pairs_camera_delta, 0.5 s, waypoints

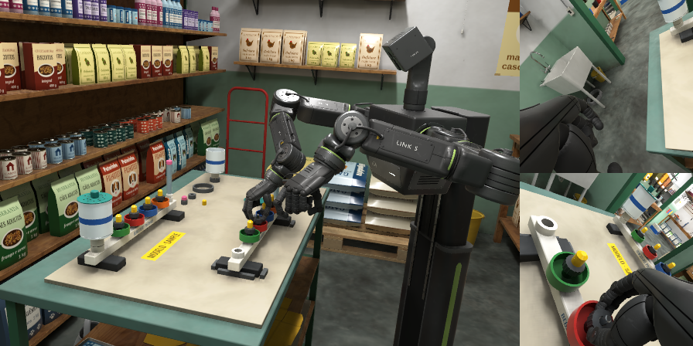R -7 133 1332, -4 96 27, -97 3 -24, 18, tips 15 22 104, 20 52 105, 7 54 105, -8 35 48, -18 34 43. L 77 90 907, -5 96 28, 91 -7 41, 28, tips 13 -11 90, 13 -67 92, 5 -37 62, -9 -34 55, -18 -33 50. Base. Camera 598, 5 -96 -28

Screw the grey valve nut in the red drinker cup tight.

R: position x=+0 y=-1 z=-2 rotation rx=-0.1 ry=+9.3 rz=+3.8 grip=-15 thumb thumb_x=+6 thumb_y=+26 thumb_z=-10 index index_x=-2 index_y=-12 index_z=-5 middle middle_x=-3 middle_y=-16 middle_z=-8 ring ring_x=-1 ring_y=+1 ring_z=-1 little little_x=+0 little_y=+0 little_z=+0 | L: position x=+1 y=+2 z=-3 rotation rx=+0.1 ry=-0.1 rz=+0.0 grip=+1 thumb thumb_x=+0 thumb_y=+0 thumb_z=+1 index index_x=+0 index_y=+0 index_z=+0 middle middle_x=+0 middle_y=+0 middle_z=+0 ring ring_x=+0 ring_y=+0 ring_z=+0 little little_x=+0 little_y=+0 little_z=-1 | base forward=+0 left=+0 turn_left=+0.0
